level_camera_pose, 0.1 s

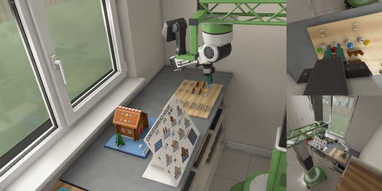R 402 979 1731, 13 99 -7, -46 0 -89, 18. Base. Camera 1052, -6 52 85, 99 11 0
R601745683513599493454500411018 B500500500

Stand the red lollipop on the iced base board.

R599736682513599494456500410000
